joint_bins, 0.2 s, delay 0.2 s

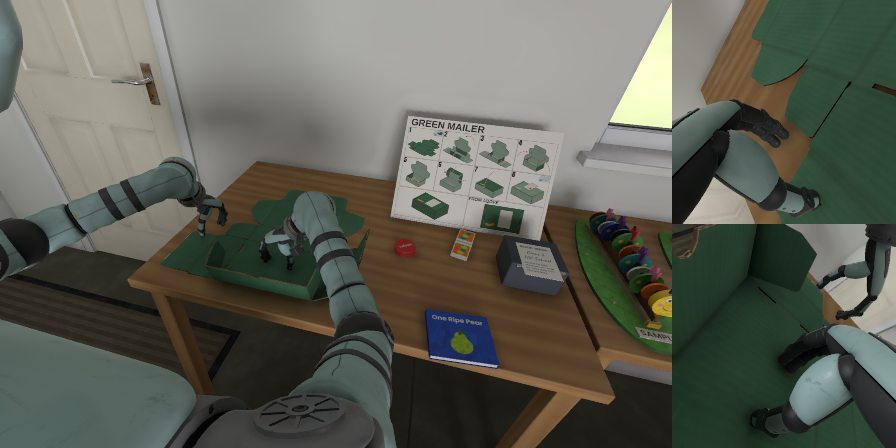R joints 63 14 -23 70 86 -95 -12, 588 9 775, 0 0 -100, 19 98 0, 52, tips 12 8 104, 18 73 105, 4 73 105. L joints 63 44 -37 83 69 -91 55, 648 222 791, -10 12 -99, -98 16 12, 58, tips 13 -4 104, 17 -75 105, 3 -75 105. Torso joints 156. Base. Camera 42 -263 1323, 79 19 -58, 26 -97 3

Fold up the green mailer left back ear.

128 128 128 127 128 128 128 178 128 128 128 128 128 128 128 128 128 128 126 127 126 126 129 128 184 128 128 128 128 128 128 128 128 128 128 128 128 128
